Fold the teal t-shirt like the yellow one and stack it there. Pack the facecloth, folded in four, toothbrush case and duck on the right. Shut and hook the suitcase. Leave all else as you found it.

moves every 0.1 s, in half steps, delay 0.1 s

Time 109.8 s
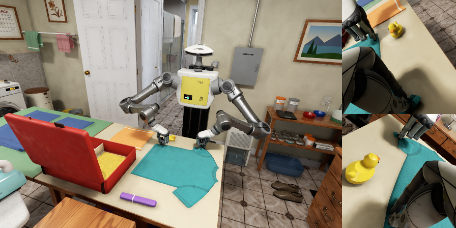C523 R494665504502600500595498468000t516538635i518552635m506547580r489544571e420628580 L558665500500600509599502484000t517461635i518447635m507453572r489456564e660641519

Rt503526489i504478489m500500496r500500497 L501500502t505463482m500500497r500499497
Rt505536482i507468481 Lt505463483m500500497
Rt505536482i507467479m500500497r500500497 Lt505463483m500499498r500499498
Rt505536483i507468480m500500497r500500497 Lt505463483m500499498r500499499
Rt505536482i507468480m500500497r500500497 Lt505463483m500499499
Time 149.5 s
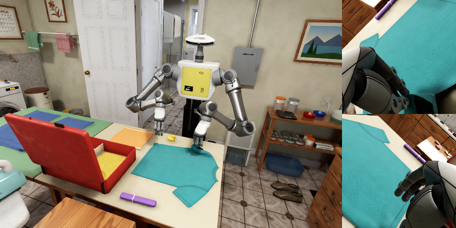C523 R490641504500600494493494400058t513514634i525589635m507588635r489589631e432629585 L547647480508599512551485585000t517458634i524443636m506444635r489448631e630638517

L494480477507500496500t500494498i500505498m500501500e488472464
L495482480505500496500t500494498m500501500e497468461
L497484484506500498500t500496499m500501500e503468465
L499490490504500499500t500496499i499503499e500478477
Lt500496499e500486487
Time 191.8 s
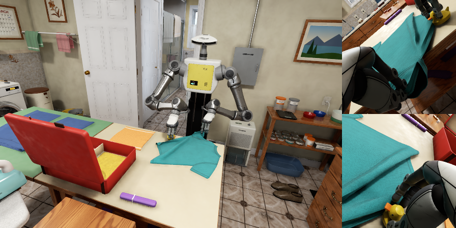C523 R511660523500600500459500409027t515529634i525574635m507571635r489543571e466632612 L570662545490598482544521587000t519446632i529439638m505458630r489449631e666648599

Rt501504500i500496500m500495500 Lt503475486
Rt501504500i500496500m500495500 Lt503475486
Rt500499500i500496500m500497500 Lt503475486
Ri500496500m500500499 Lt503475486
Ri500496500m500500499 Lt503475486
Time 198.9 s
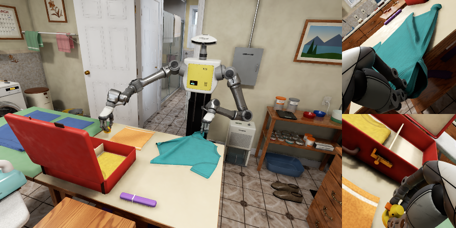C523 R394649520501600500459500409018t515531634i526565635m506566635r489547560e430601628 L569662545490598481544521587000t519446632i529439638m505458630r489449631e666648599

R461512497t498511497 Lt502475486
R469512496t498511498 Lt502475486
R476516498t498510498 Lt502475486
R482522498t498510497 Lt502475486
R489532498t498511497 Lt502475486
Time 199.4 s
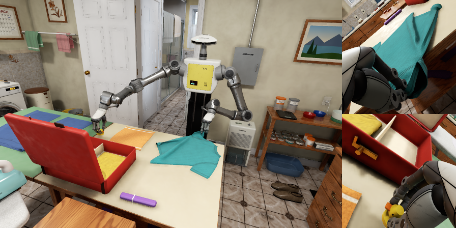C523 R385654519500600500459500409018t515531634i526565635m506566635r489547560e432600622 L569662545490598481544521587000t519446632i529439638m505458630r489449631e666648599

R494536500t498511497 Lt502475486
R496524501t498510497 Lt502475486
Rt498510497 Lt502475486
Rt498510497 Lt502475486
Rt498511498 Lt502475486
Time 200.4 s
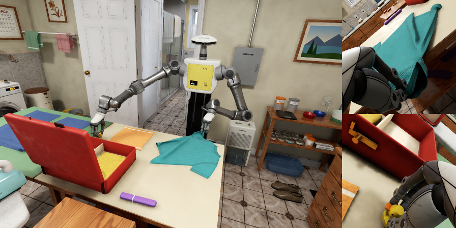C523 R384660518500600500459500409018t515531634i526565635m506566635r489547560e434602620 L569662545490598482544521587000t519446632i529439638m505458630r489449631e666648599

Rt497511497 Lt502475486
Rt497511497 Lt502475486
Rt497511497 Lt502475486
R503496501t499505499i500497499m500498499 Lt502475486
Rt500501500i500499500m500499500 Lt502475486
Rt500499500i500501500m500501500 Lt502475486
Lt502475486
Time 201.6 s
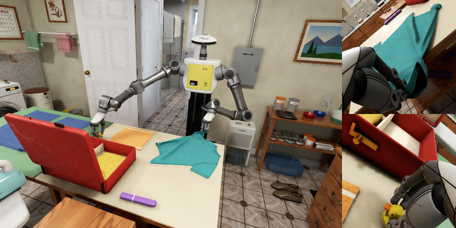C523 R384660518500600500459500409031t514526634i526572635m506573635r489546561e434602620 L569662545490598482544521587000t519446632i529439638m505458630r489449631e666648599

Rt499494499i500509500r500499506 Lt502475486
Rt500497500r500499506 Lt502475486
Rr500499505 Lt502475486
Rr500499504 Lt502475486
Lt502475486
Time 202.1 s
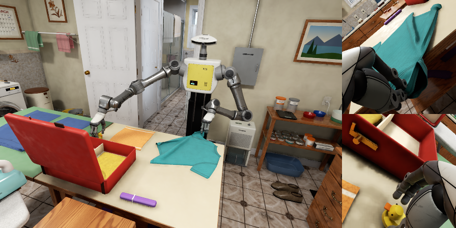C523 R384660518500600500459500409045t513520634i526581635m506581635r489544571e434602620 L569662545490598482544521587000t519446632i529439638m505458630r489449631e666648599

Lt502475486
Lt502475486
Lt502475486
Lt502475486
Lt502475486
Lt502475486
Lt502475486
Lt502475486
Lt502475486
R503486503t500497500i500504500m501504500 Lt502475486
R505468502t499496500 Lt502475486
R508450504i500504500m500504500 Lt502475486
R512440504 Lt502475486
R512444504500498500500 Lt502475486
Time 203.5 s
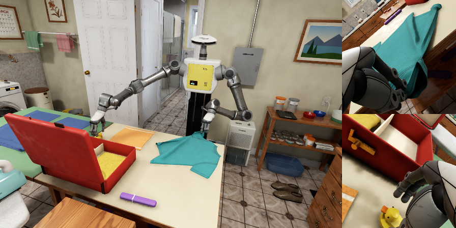C523 R385653518500600500459500409053t513516634i526585635m507585635r489544571e432599622 L569662545490598482544521587000t519446632i529439638m505458630r489449631e666648599

R516456503500496500500 Lt502475486
R523468505500490500500 Lt502475486
R534476505500484500500 Lt502475486
R546480505499478498500 Lt502475486
R561482505499476498500 Lt502475486
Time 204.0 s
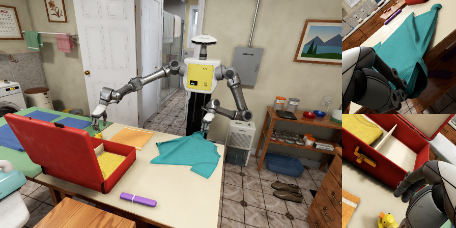C523 R390645519499600500466499406054t513516634i526586635m506586635r489544571e429597627 L569662545490598482544521587000t519446632i529439638m505458630r489449631e666648599

R576484506502474499500e491496518 Lt502475486
R590488503502472499500 Lt502475486
R600488502500472500500 Lt502475486
R606488502499472498500 Lt502475486
R608492501501470497500 Lt502475486
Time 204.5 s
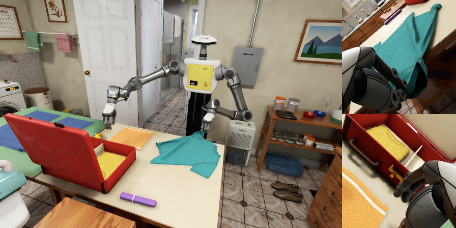C523 R413641520499600500492500400054t513516634i526586635m506586635r489544571e427598632 L569662545490598482544521587000t519446632i529439638m505458630r489449631e666648599

R607492497501470497500 Lt502475486
R604496494499470498500 Lt502475486
R595496493499468498500 Lt502475486
R588498491502468499500 Lt502475486
R583498490502468499500 Lt502475486
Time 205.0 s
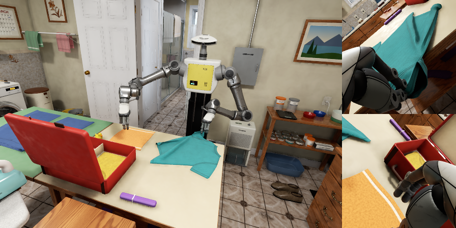C523 R437641519499600500519500402054t513516634i526586635m506586635r489544571e429600630 L569662545490598482544521587000t519446632i529439638m505458630r489449631e666648599

R583498489499468498500 Lt502475486
R577500490499468498500 Lt502475486
R573500492500470500500 Lt502475486
R571500491500472500500 Lt502475486
R566502490500474500500 Lt502475486
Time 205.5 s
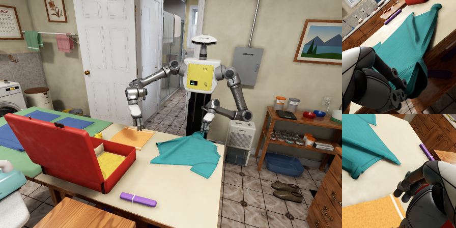C523 R456642516499600500544500410054t513516634i526586635m506586635r489544571e432601624 L569662545490598482544521587000t519446632i529439638m505458630r489449631e665649599

R564502491499476498500 Lt502475486
R558500491499478498500 Lt502475486
R552502491500478500500 Lt502475486
R545502491500480500500 Lt502475486
R542502492500484500500 Lt502475486
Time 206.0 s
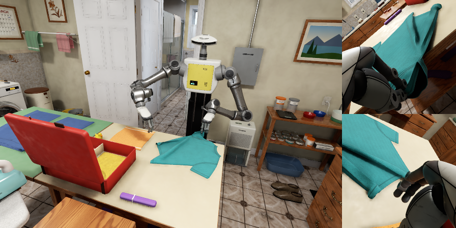C523 R469643513500600500560500420054t513516634i526586635m506586635r489544571e436602617 L569662545490598481544521587000t519446632i529439638m505458630r489449631e666649599

R532502495500488500500 Lt502475486
Lt502475486
Lt502475486
Lt502475486
Lt502475486
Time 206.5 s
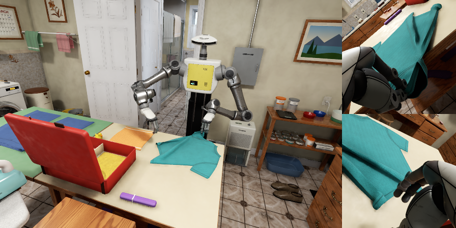C523 R474643512500600500566500424054t513516634i526586635m506586635r489544571e437602615 L569662545490598482544521587000t519446632i529439638m505458630r489449631e666649599

Lt502475486
R504498501 Lt502475486
R511500502500502500500 L503494501t502475486
R518502502500506500500 L501486502501502497500t502475486
R525506504499508498500 L500480500503504497500t502475486
R528508503497508499500 L500476500505504496500t502475486
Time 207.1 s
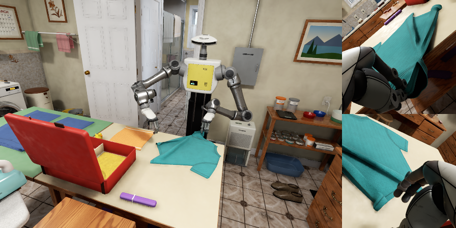C523 R477644512500600500563500422054t513516634i526586635m506586635r489544571e438604615 L569660545491598482545520587000t519446632i529439638m505458630r489449631e664648597

R533510504497510499500 L499474498505502496500t502475486
R535510505497510499500 L497472499505502496500t502475486e485492463
R537510504497512499500 L497470499507504496500t502475486
R539510503497512499500 L497468499507504496500t502476486
R540512505497512499500 L499466498507504496500t502476486
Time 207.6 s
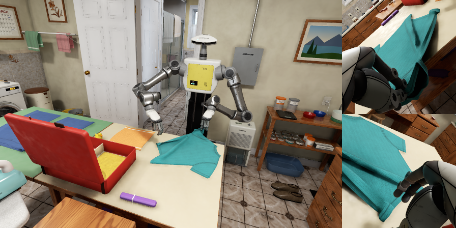C523 R485647513502600498555497417054t513516634i526586635m506586635r489544571e441609616 L568653545493599488548514587000t519446632i529439637m505458630r489449631e660647589

R537510504498512501500 L497466499507504496500t502476486
R537510504498512501500 L497468499507504496500t502476486
R537510504497512499500 L497468499t502476486
R535510505497510499500 L498472501505502496500t502476486
R531508504497508499500 L499474503505504496500t502476486
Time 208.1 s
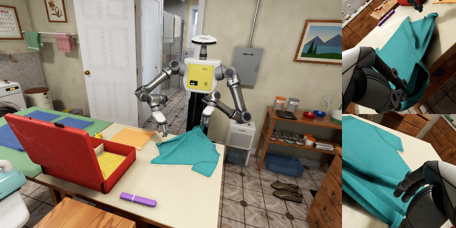C523 R494650513502600496547496412054t513516634i526586635m506586635r489544571e445616616 L567647544496600492550509586000t519446631i529439637m505458630r489449631e655646581

R527508504498508501500 L500476500506504498500t502476486
R522506503500506500500 L500480500504502499500t502476486
R514502504500504500500 Lt502476486
R505498502 Lt502476486
Lt502476486
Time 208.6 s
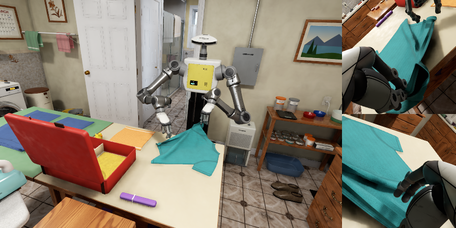C523 R498652514502600495542495409054t513516634i526586635m506586635r489544571e448619616 L566643544497600495551506586000t519446631i529439637m505458630r489449631e652645578

Lt502476486
Lt502476486
Lt502476486
Lt502476486
R501500502 Lt502476486
Lt502476486
Lt502476486
Lt502476486
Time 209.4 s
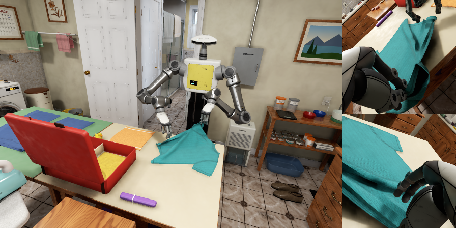C523 R498652514502600495542495409054t513516634i526586635m506586635r489544571e448619616 L566643544497600495551506586000t519446631i529439637m505458630r489449631e652645578

Lt502476486
R503500501 Lt502476486
R505508502 Lt502476486
R508516504 Lt502476486
R508520506 Lt502476486
R508524506 Lt502476486
R510526505 Lt502476486
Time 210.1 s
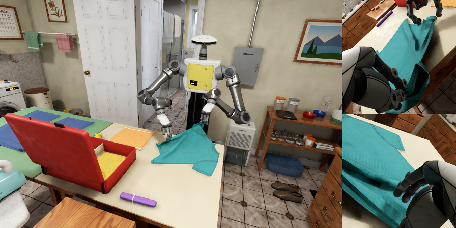C523 R499657514502600495542495409054t513516634i526586635m506586635r489544571e450621617 L566643544497600495551506586000t519446631i529439637m505458630r489449631e652645578

R510526505 Lt502476486
R510526505 Lt502476486
R508522504 Lt502476486
R508518504 Lt502476486
R505512502 Lt502476486
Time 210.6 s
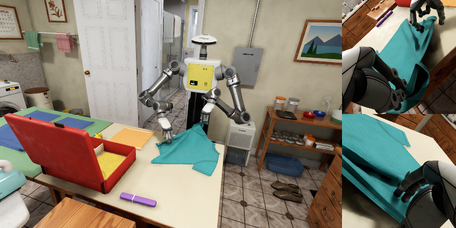C523 R501663514502600496542495409054t513516634i526586635m506586635r489544571e452625618 L566643544497600495551506586000t519446631i529439637m505458630r489449631e652645578

Lt502476486
Lt502476486
Lt502476486
Lt502476486
Rt501505500i500497500m500497500 Lt502476486
R503498501t501506500i500495500m500496500 Lt502476486
R504498499t501506500i500495500m500496500 Lt502476486
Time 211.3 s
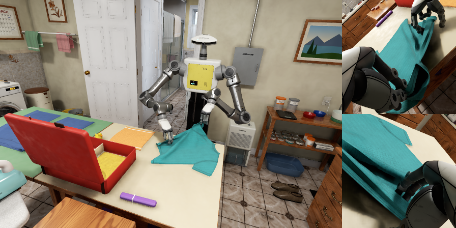C523 R502664515502600495542495409046t514520634i526582635m506583635r489544571e452625618 L566643544497600495551506586000t519446631i529439637m505458630r489449631e652645578

R505496496t501505500i500495500m500496500 Lt502476486
Rt501504500i500495500m500496500 Lt502476486
R504498499t501504500i500495500m500496500 Lt502476486
R504498499t501504500i500495500m500496500 Lt502476486
R503498497t501504500i500495500m500496500 Lt502476486
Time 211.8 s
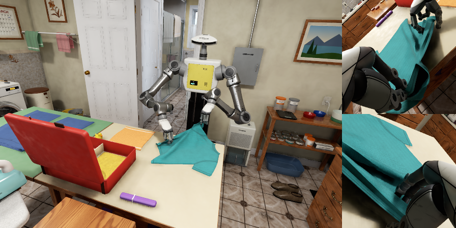C523 R502664513502600495542495409033t515526634i526575635m506577635r489544571e453625617 L566643544497600495551506586000t519446631i529439637m505458630r489449631e652645578

R503498497t501504500i500495500m500496500 Lt502476486
R504498499t501504500i500495500m500496500 Lt502476486
R506496498t501504500i500495500m500496500 Lt502476486
Rt501504500i500495500m500496500 Lt502476486
R503498497t501504500i500495500m500496500 Lt502476486
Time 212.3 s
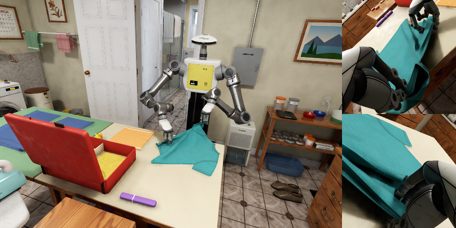C523 R503664512502600495542495409021t515532634i526567635m506571635r489544571e453625616 L566643544497600495551506586000t519446631i529439637m505458630r489449631e652645578

R503498497t501505500i500495500m500496500 Lt502476486
R505496496t501505500i500495500m500496500 Lt502476486
Rt501505500i500495500m500496500 Lt502476486
R504498499t501505500i500494500m500496500 Lt502476486
R503498497t501506500i500494500m500496500 Lt502476486
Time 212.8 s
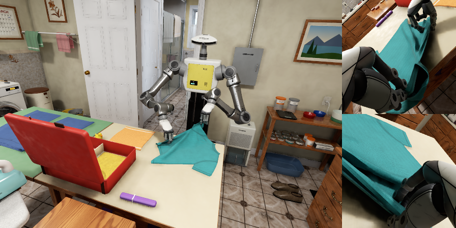C523 R503664511502600495542495409009t516536635i526559636m506564635r489544571e454625615 L566643544497600495551506586000t519446631i529439637m505458630r489449631e652645578

Rt501506500i500494500m500496501 Lt502476486
Rt501507499i499493499m500496500 Lt502476486
Rt501509499i499493498m500495500 Lt502476486
Rt501504499m500494500 Lt502476486
Ri499497499 Lt502476486
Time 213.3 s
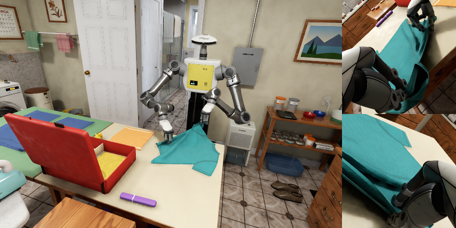C523 R503664511502600495542495409004t516537636i527555636m506558636r489544571e454625615 L566643544497600495551506586000t519446631i529439637m505458630r489449631e652645578

R503498501i499498499m500494499 Lt502476486
Rm500493499 Lt502476486
Rt502519494i497493497m500493496r500500499 Lt502476486
Rt504532488i496486495m499489493r500500497 Lt502476486
Rt506542481i494481492m498484489 Lt502476486
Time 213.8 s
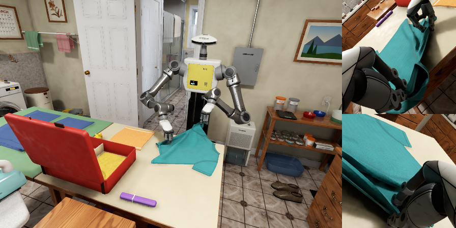C523 R503664511502600495542495409002t516537635i526555636m507555636r489544570e454625615 L566643544497600495551506586000t519446631i529439637m505458630r489449631e652645578

Rt505541481r500500497 Lt502476486
Rt506541481r500500497 Lt502476486
Rt506542480r500500497 Lt502476486
R500496506498502501500t506542480r500500497 L505500502t502476486
R498494511497506499500t506542480r500501497 L505504502t502476486
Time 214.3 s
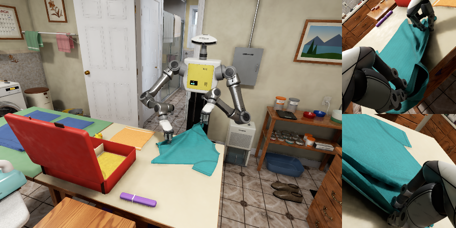C523 R503664511502600495542495409000t516538636i526554636m507555635r489544565e454625615 L566643544497600495551506586000t519446631i529439637m505458630r489449631e652645578

R496492518497510499500t506542480r500501497 L508510504498498501500t502476486
R495492523496512499500t506542480r500501497 L508514504496498501500t502476486
R498492526495514498500t506542480i494482491m498483490r500501497 L508516504496498501500t502476486
R501492527495516498500t506542480 L508518506496498501500t502476486
R504492530495518498500t506542480r500501499e504522530 L508520506495498504500t502476486
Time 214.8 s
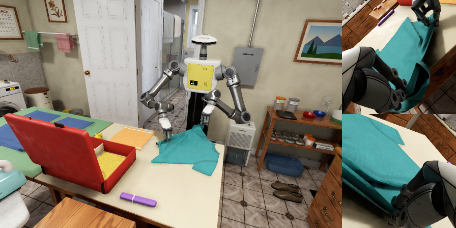C523 R501662516503600491530490405000t516539636i525555636m506556636r489546561e454629622 L567647544496600492549509587000t519446631i529439637m505458630r489449631e655646582

R507492533493518498500t506541480m499482489 L510522505495498504500t502476486
R510492537493518498500t505541481 L510522505494498502500t502476486
R516494539493520498500t505540480 L510522505494498502500t502476486
R518494540494520500500t505540481i495480491 L511522507494498502500t502476486
R520494540494518500500t505539481 L510522505494496502500t502476486e519498519
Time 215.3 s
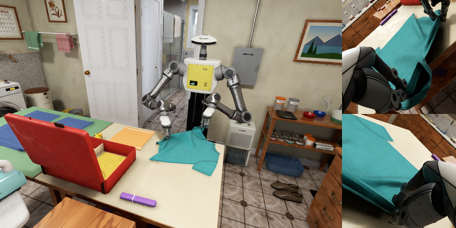C523 R501662523502599484515484402001t517541635i525556636m507560638r489546560e457637632 L568652544494599488547513587000t519446631i529440637m505458630r489449631e660647589

R522494539496516499500t505539481 L510520505t502476486e518498515
R521496537497514497500t505538481 L508518504497498503500t502476486
R521494535497512497500t505537481 L508514506497498503500t502476486
R522494535497510499500t505535482m497473485 L508512506t502475486
R522492528497506499500t504534482 L506506506496500501500t502475486
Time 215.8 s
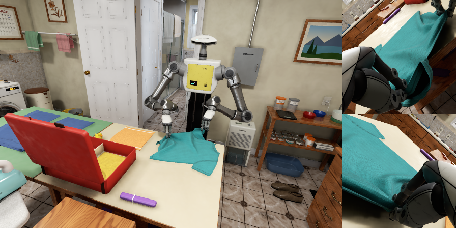C523 R502662528500598479503479402001t518546634i526560637m508566640r489546560e463643639 L569657544492599485545517588000t519446631i529440637m505458630r489449631e663648594

Rt504533482i493475489 L506502504498500501500t502475486
Rt504532482 Lt502475486
Rt504532482 Lt502475486
Rt504532483 Lt502475486
R521492518t504532483i491476490 Lt502475486
R523494524503500497500t504532483 L506498504t502475486
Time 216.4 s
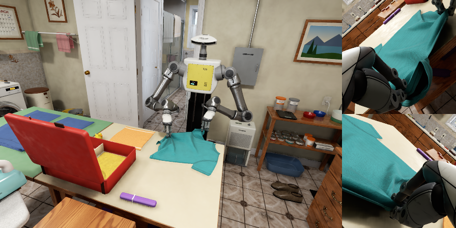C523 R502662529499598478501478403000t518547634i529559637m510567640r489546560e463643640 L569658544492599485545517588000t519446631i529440637m505458630r489449631e664648594

R525494530503502497500t504532483 Lt502475486
R527492535t504532483 L508498506t502475486
R531492540502502499500t504531483 L508498506t502475486
R532492544502504499500t504531483 L508498506t502475486
R536494549503504497500t504531483 L508498506t502475486
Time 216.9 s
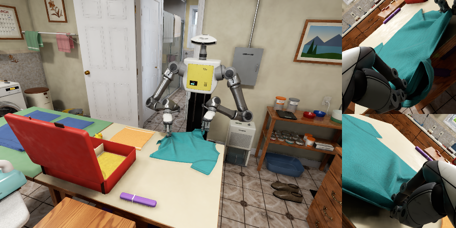C523 R504662533498598478498478403000t518548633i529560637m510570641r489546560e466645643 L570658544492599485545517588000t519446631i529440637m505458630r489449631e665647595

R534494550503504497500t504530484 L510498505t502475486
R533492552t504530484m494465483 L510498505t502475486
R531492553501504497500t503529484 L510498505t502475486
R533494554501504497500t503529484m494464482 L508498506t502475486
R533494554504504499500t503528484i490474489m495462481e513510521 L509498508t502475486
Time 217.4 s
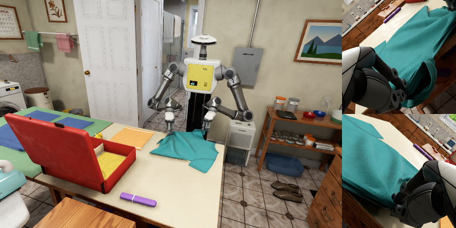C523 R507662541498597478492477403001t519551633i530562638m510576643r489546560e469648650 L571658544492599485545517588000t519446631i529440637m505458630r489449631e666647596

R536492555504504499500t503528484e512508517 L511498507t502475486
R535492552504504499500t503527485m495459480 L511498507t502475486
R530492549t503526486 Lt502475486
R528496543503502497500t503526486 L508498506t502475486
R526494540t502524486 Lt502475486
